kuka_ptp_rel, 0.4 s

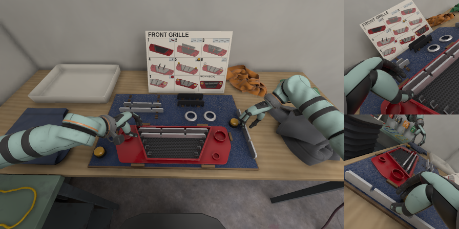R joints 49 56 -31 67 149 -116 -34, 492 -314 55, -27 11 -96, 2 99 10, 20, tips 12 23 104, 18 56 106, 3 56 106. L joints 46 66 -47 136 57 -71 96, 441 125 110, 4 -36 -93, -98 17 -11, 30, tips 12 -18 104, 18 -61 105, 4 -61 105. Torso joints 205. Base. Head 0 41. Camera 166 -1 540, 62 0 -78, 0 -100 0

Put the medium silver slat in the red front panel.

R: PTP_REL {A1 -0.42, A2 -1.70, A3 -0.01, A4 -2.24, A5 -1.78, A6 0.51, A7 -2.15}
R: GRIP(4.4)
R: SET_thumb({thumb_x 0.4, thumb_y 7.3, thumb_z 0.1})
R: SET_index({index_x 0.0, index_y -10.0, index_z -0.8})
R: SET_middle({middle_x 0.0, middle_y -10.1, middle_z -0.8})
L: PTP_REL {A1 -0.01, A2 0.01, A3 0.01, A4 0.05, A5 -0.02, A6 -0.02, A7 0.03}
L: GRIP(30.0)
